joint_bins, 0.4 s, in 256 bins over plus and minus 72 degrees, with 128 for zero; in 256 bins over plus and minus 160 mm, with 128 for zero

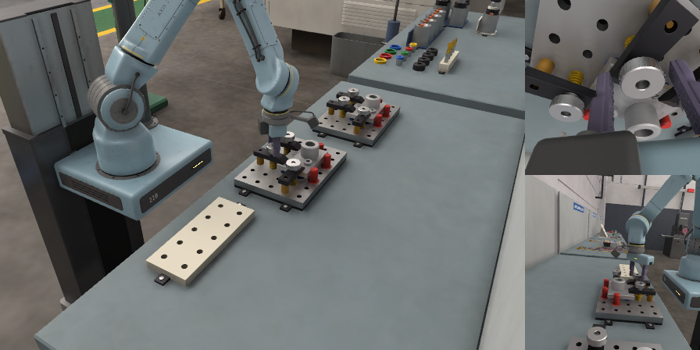R joints -63 35 -46 128 35 41 111, 408 180 92, 0 0 -100, -67 74 0, 48. Torso joints 504. Base. Camera 871 -672 667, -42 72 -56, 86 51 0

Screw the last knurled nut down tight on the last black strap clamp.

144 123 153 123 106 120 70 171 128 128 128 128
